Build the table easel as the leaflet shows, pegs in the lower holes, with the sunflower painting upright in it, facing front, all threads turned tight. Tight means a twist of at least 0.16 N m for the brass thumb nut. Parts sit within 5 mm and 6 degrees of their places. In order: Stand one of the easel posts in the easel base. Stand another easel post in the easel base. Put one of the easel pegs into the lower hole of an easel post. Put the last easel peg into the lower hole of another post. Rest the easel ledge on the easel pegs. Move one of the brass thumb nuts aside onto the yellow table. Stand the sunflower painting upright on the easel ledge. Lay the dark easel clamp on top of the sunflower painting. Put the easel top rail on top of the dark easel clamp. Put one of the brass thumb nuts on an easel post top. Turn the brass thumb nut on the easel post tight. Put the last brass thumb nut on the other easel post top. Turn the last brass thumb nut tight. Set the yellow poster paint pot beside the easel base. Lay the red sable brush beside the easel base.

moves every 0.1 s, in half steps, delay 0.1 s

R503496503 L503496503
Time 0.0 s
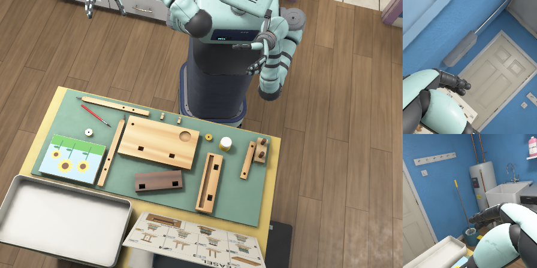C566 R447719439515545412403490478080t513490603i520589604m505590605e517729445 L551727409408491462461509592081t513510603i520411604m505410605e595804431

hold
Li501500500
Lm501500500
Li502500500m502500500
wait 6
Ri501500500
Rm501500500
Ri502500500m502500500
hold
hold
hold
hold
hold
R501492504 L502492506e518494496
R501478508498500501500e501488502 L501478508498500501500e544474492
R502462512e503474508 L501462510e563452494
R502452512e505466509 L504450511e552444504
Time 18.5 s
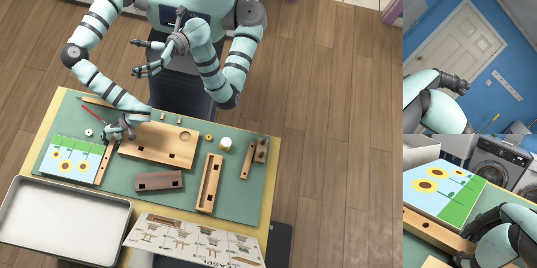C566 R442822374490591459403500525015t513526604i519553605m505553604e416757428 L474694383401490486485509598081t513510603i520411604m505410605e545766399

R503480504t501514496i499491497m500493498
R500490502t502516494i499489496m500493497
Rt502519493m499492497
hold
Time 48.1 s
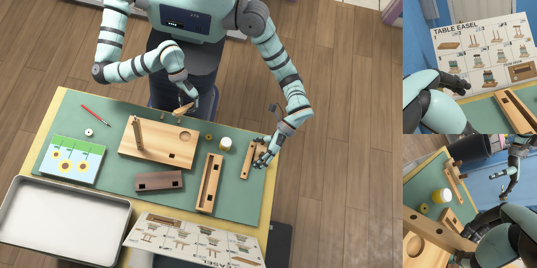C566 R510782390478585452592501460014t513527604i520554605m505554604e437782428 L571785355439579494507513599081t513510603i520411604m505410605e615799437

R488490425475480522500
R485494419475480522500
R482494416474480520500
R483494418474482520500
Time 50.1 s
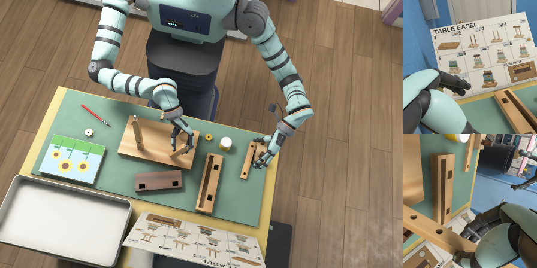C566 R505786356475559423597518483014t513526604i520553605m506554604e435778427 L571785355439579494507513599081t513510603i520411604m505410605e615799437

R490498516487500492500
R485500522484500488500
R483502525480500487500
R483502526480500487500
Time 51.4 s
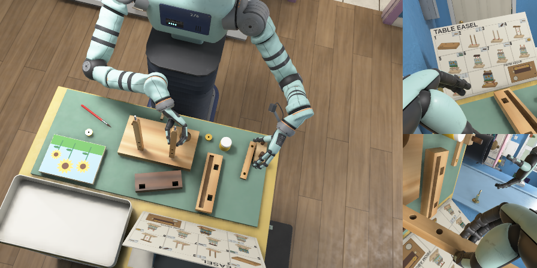C566 R501788363483543411598500481014t512526604i520553605m506554605e426792438 L571785355439579494507513599081t513510603i520411604m505410605e615799437

R493516509494498497500
R493518509495500497500
R495514509495500497500
R497506506 L498496502
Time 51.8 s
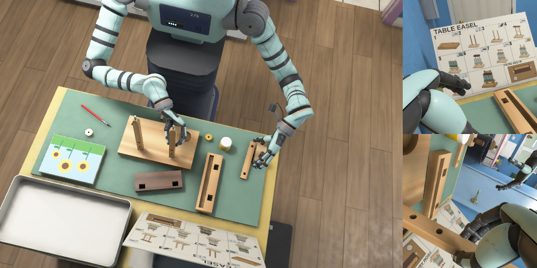C566 R500791365484540410598497481014t513526604i520553605m506554605e424796442 L571785355439579494507513599081t513510603i520411604m505410605e615799437

Rt502513496i499493498m499494498
Rt501503500i500498500m500498500
R498500500t501499500i500501500m500501500
Rt501499500i500501500m501501500
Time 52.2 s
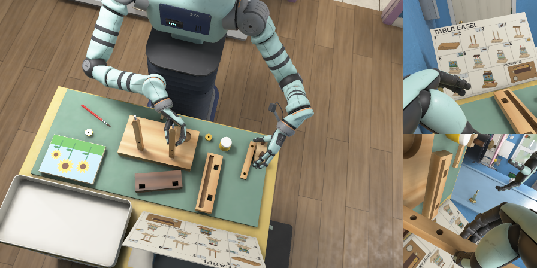C566 R500792365485540409598497482016t512525604i520554605m505554605e424796443 L571785355439579494507513599081t513510603i520411604m505410605e615799437

Rt501499500i500502500m500502500
Rt501498500i500503500m500503500
Rt500492500i500507500m500507500
Rt500492500
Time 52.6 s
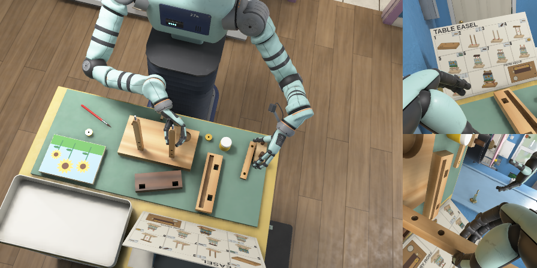C566 R500792365484540410598497482023t513522604i520558605m506558605e424796443 L571785355439579494507513599081t513510603i520411604m505410605e615799437

Rt500494500m500504500
hold
hold
hold
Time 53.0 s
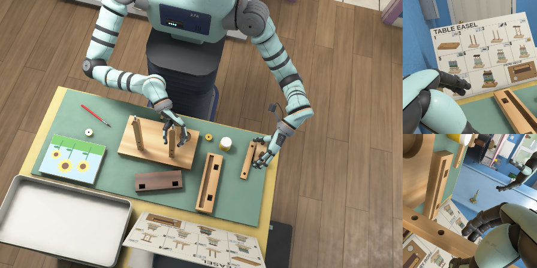C566 R500792365484540410598497482033t513517604i520562605m506562605e424796443 L571785355439579494507513599081t513510603i520411604m505410605e615799437

R499494506
R501488520
R505482534
R507480537
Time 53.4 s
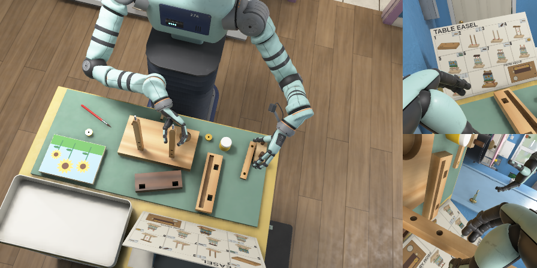C566 R500791367484540410598497482033t513516604i520562605m506562605e424797443 L571785355439579494507513599081t513510603i520411604m505410605e615799437

R504484532
R501490520
hold
hold
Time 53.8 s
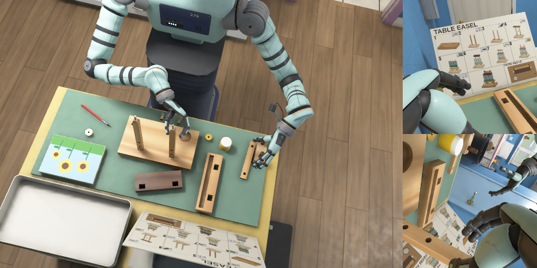C566 R501788373484540410598497482033t513516604i520562605m506562605e425798444 L571785355439579494507513599081t513510603i520411604m505410605e615799437

R482496515509506491500 L505508509498508488500t500499500i500503501m500501500e500500498
R465494527516514484500 L514520514497516476500t500494501i500509501m500507500e506496501
R456492534519518479500 L517524518496518472500t500489501i500514501m500512500e511492505
R453492537521520477500 L517524518496520470500t500485501i500512500m500512500e511490507
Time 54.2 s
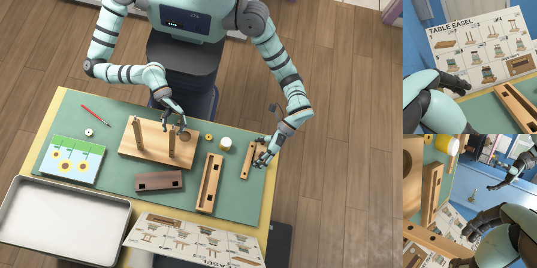C566 R497788376482548414596490475033t513516604i520562605m506562605e423801448 L574789357448585497516513598079t513507604i520417606m505414605e616798438

R451494539523520475500 L519524518496520468500t500487500i500511500m500512500e511490505
R449494537523520475500 L519526518498518470500t500488500i500511500m500512500e511492505
R448494535523520477500 L517526518498520470500t500488500i500511500m500512500e511494505
R448494535523522477500 L517526518498520470500t500494500i500504500m500510500e509494507
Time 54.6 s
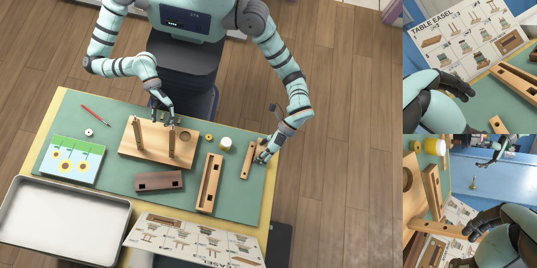C566 R486788385482565426588478459033t513516604i520562605m506562605e421806455 L579795360468595501533510594049t513492604i520432606m505429605e619797440

R448494533521522477500e498518529 L517526518496520470500t500496500i500504500m500505500e507496507
R448492531521522475500 L517526518496520470500t500497500m500503500e505498509
R446494530521522475500 L515524518496518470500t500494499i500504499m500502499e505500507
R443494526519522475500 L512520516496516474500t500499500i500501500m500501500e505500507
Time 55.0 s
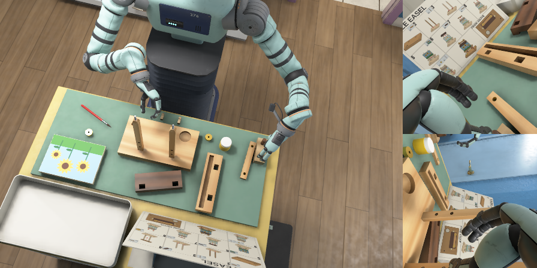C566 R475787392485579441575470442033t513516604i520562605m506562605e419809461 L584802364490600501548504587037t513486605i520437606m505437605e620797443

R440496522519522473500 L507512509500510484500t500496500i500503500m500503500e503500504
R442494520519522473500 Lt500501500i500499500m500500501
R440496518517522475500 L498496502500500500500
R440496516517522475500 Lm500499500
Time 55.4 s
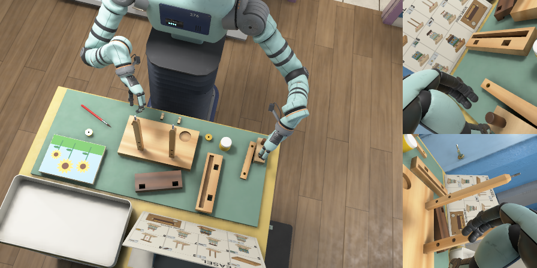C566 R461787398495589455556465425033t513516604i520562605m506562605e415810468 L585805365500600500554500584033t513483604i520438605m505438606e621797443

R441494514515522474500
R441496512515522474500e481500527
R439498508515522474500e481500527
R436496505513522474500e479498525
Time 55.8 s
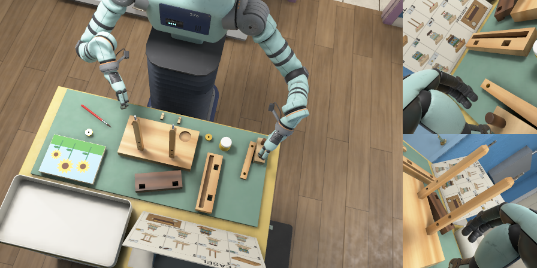C566 R451787400506593464538465414033t513516604i520562605m506562605e410809474 L585805365500600500554500584034t513484604i520437605m505438605e621797443

R434496503513524474500e481496527
R434496501513524474500e483494525
R431496499512522472500e485494522
R431498495510522472500e486496518
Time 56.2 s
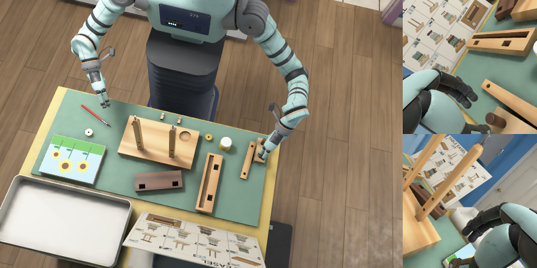C566 R435786401522593472512469406033t513516604i520562605m506562605e406808480 L585805365500600500554500584034t513484604i520437605m505438605e621797443

R428498492510524472500e490496514
R426496488508524473500e491494507
R423496484508524473500e490494503
R423498482508524473500e492492497
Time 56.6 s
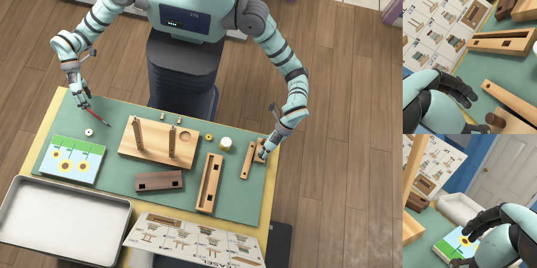C566 R421786399536589473492474404033t513516604i520562605m506562605e403807482 L585805365500600500554500584034t513484604i520437605m505438605e621797443

R425498480506524473500
R427498480506524473500
R435498485507520477500
R450498489504516483500
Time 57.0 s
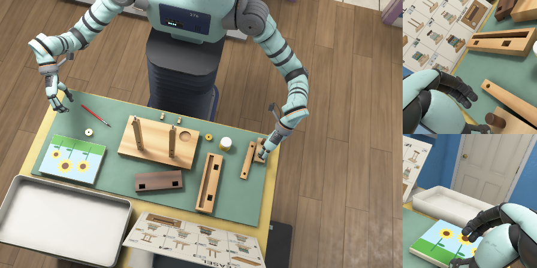C566 R405786394550582471471484406033t513516604i520562605m506562605e400804481 L585805365500600500554500584034t513484604i520437605m505438605e621797443

R473498494501510490500e503500490
hold
hold
hold
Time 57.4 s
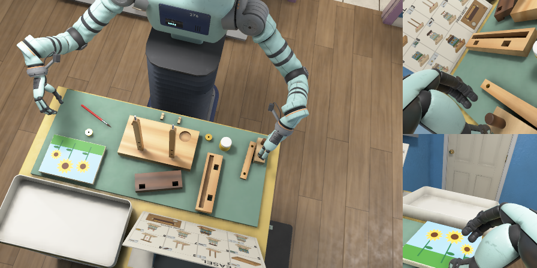C566 R399786393553578469465487407033t513516604i520562605m506562605e400804480 L585805365500600500554500584034t513484604i520437605m505438605e621797443

hold
hold
L502498502
hold
hold
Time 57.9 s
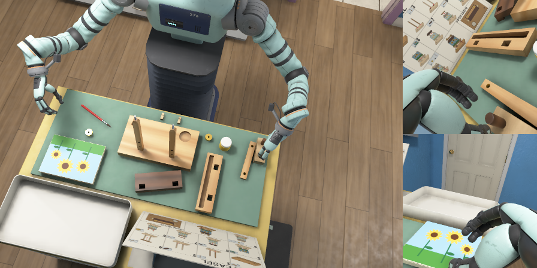C566 R400786393553579469465487407033t513516604i520562605m506562605e400804481 L585805365500600500554500584034t513484604i520437605m505438605e621797443

hold
L500514502
L500528502
L500532500
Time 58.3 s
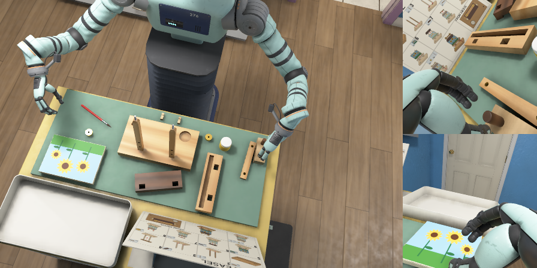C566 R400786393553579469465487407033t513516604i520562605m506562605e400804481 L585808365500600500554500584034t513484604i520437605m505438605e620799445

L498530500t500498500i500502500m500503500
L498526502t500492500i500507500m500509500
L500522502t500489500i500511500m500512500
L500512502t500489500i500511500m500505500
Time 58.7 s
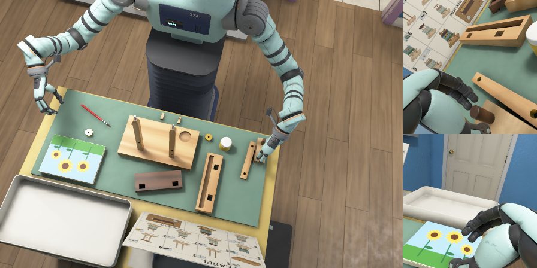C566 R400786393553579469465487407033t513516604i520562605m506562605e400804481 L585815365500600500554500584022t513478604i520443605m505445606e618802447

Lt500497500i500505500m500505500
Lt500498500i500504500m500503500
Li500501500m500502500
Lt500495498i500503499m500503498
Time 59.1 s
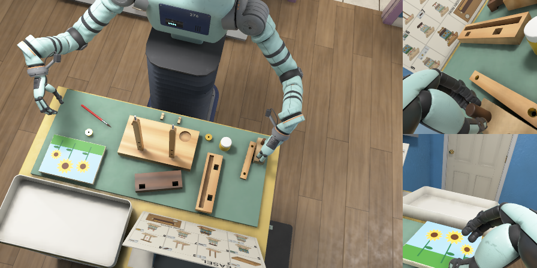C566 R400786393553579469465487407033t513516604i520562605m506562605e400804481 L585815365500600500554500584013t513474604i520449605m505449606e617802447

Lt501493498i499503499
Lt500496499i500502499m500501499
Li499503499m500501500
Lt501496499i499504499
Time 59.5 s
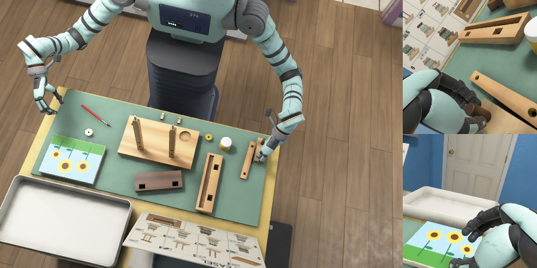C566 R400786393553579469465487407033t513516604i520562605m506562605e400804481 L585815365500600500554500584011t512473604i520449605m505451604e617802447

Lt501494499i499505499m500502500
hold
hold
Lt501494498m500503499
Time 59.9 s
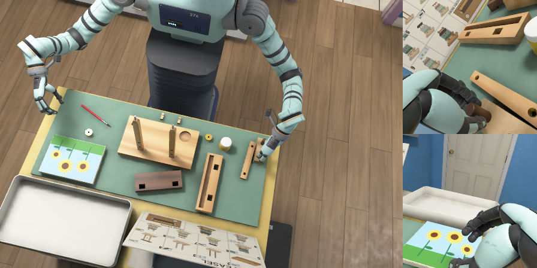C566 R400786393553579469465487407033t513516604i520562605m506562605e400804481 L585815365500600500554500584010t512472604i520449605m505451605e617802447

L500494502
L500486502m500502499e497498492
L500476502
L500470502
L500468502
